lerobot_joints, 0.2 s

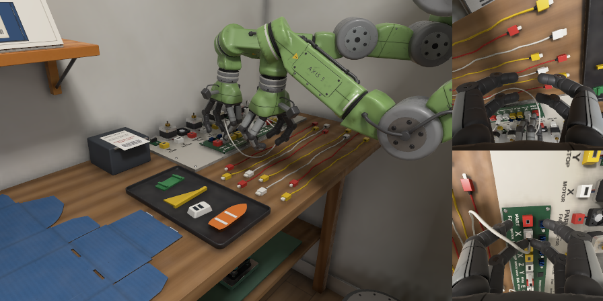R joints -32 39 42 12 34 -106 66, 596 127 58, 8 5 -100, 100 -1 8, 49, tips 18 -31 147, 18 33 147, -18 11 143, -18 -6 142. L joints 2 -44 80 84 68 -149 -48, 404 180 88, 12 -11 -99, 34 94 -7, 27, tips 18 22 131, 18 -22 130, -18 -21 131, -18 21 131. Torso joints 647. Base. Camera -28 831 416, 60 -69 -41, -75 -66 1
{"right_j1.pos": -32.2, "right_j2.pos": 39.0, "right_j3.pos": 41.7, "right_j4.pos": 12.3, "right_j5.pos": 33.6, "right_j6.pos": -105.9, "right_j7.pos": 66.3, "right_grip.pos": 39, "right_thumb_x.pos": 18.4, "right_thumb_y.pos": -31.2, "right_thumb_z.pos": 146.8, "right_index_x.pos": 18.4, "right_index_y.pos": 33.3, "right_index_z.pos": 146.6, "right_middle_x.pos": -18.4, "right_middle_y.pos": 11.0, "right_middle_z.pos": 143.4, "right_ring_x.pos": -18.4, "right_ring_y.pos": -5.6, "right_ring_z.pos": 142.0, "left_j1.pos": 2.1, "left_j2.pos": -44.2, "left_j3.pos": 79.7, "left_j4.pos": 84.4, "left_j5.pos": 68.2, "left_j6.pos": -148.8, "left_j7.pos": -47.8, "left_grip.pos": 22, "left_thumb_x.pos": 17.9, "left_thumb_y.pos": 21.8, "left_thumb_z.pos": 130.9, "left_index_x.pos": 18.4, "left_index_y.pos": -21.6, "left_index_z.pos": 130.5, "left_middle_x.pos": -18.4, "left_middle_y.pos": -21.2, "left_middle_z.pos": 130.8, "left_ring_x.pos": -18.4, "left_ring_y.pos": 21.2, "left_ring_z.pos": 130.6, "t1.pos": 646.7, "forward.pos": 0.0, "left.pos": 0.0, "turn_left.pos": 0.0}

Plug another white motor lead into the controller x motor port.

{"right_j1.pos": -32.2, "right_j2.pos": 38.7, "right_j3.pos": 42.0, "right_j4.pos": 12.3, "right_j5.pos": 33.8, "right_j6.pos": -105.9, "right_j7.pos": 66.4, "right_grip.pos": 39, "right_thumb_x.pos": 18.4, "right_thumb_y.pos": -31.1, "right_thumb_z.pos": 144.3, "right_index_x.pos": 18.4, "right_index_y.pos": 34.2, "right_index_z.pos": 140.6, "right_middle_x.pos": -18.4, "right_middle_y.pos": 8.7, "right_middle_z.pos": 134.3, "right_ring_x.pos": -18.4, "right_ring_y.pos": -5.4, "right_ring_z.pos": 132.5, "left_j1.pos": 2.0, "left_j2.pos": -44.2, "left_j3.pos": 79.6, "left_j4.pos": 84.5, "left_j5.pos": 68.2, "left_j6.pos": -148.8, "left_j7.pos": -47.8, "left_grip.pos": 22, "left_thumb_x.pos": 18.0, "left_thumb_y.pos": 21.9, "left_thumb_z.pos": 130.6, "left_index_x.pos": 18.4, "left_index_y.pos": -21.7, "left_index_z.pos": 130.4, "left_middle_x.pos": -18.4, "left_middle_y.pos": -20.8, "left_middle_z.pos": 130.7, "left_ring_x.pos": -18.4, "left_ring_y.pos": 21.4, "left_ring_z.pos": 131.0, "t1.pos": 646.8, "forward.pos": 0.0, "left.pos": -0.1, "turn_left.pos": 0.0}
